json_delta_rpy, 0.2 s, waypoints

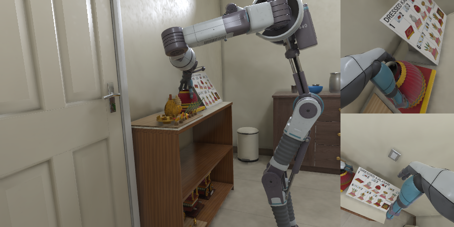R 549 -487 1335, 0 0 -100, 100 0 0, 119, tips 21 -14 152, 30 130 154, 6 130 155. L 654 -103 938, 2 -1 -100, -75 66 -3, 119, tips 22 19 149, 30 -134 152, 6 -135 153. Base. Camera -133 1552 1119, 48 -86 -16, -87 -48 -6

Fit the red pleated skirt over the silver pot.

{"right": {"position": {"x": -0.1, "y": 0.1, "z": 0.1}, "thumb": {"thumb_x": -0.1, "thumb_y": 0.1, "thumb_z": 0.0}, "index": {"index_x": 0.0, "index_y": -0.1, "index_z": 0.0}, "middle": {"middle_x": -0.1, "middle_y": 0.0, "middle_z": 0.0}}, "left": {"position": {"x": 0.1, "y": 0.0, "z": -5.1}, "rotation": {"roll": 0.0, "pitch": -0.1, "yaw": 0.0}, "grip": 0.99, "thumb": {"thumb_x": -0.9, "thumb_y": -16.0, "thumb_z": 2.9}, "index": {"index_x": -1.1, "index_y": 16.5, "index_z": 4.7}, "middle": {"middle_x": 0.6, "middle_y": 10.9, "middle_z": 1.9}}, "base": {"forward": -0.1, "left": 0.0, "turn_left": 0.0}}
